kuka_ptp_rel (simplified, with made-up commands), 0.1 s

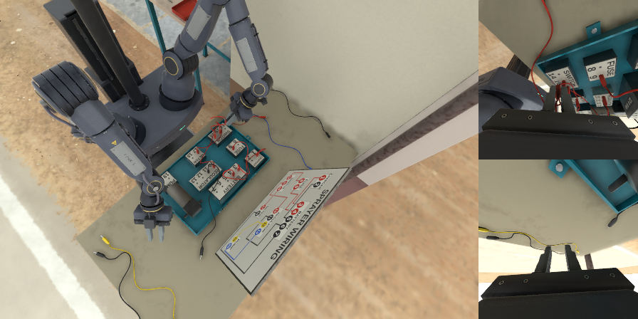R joints -38 35 -43 121 -84 28 -53, 478 -309 91, 43 -51 -74, 76 65 0, 26. L joints 9 21 -4 115 8 62 -134, 335 193 97, -27 -48 -84, 87 -49 0, 10. Torso joints 470. Base. Camera 689 -186 946, -22 31 -93, 73 68 5

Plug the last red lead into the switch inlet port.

L: PTP_REL {A1 0.15, A2 0.61, A3 0.03, A4 0.32, A5 0.07, A6 -0.91, A7 -0.25}
L: GRIP(0.1)
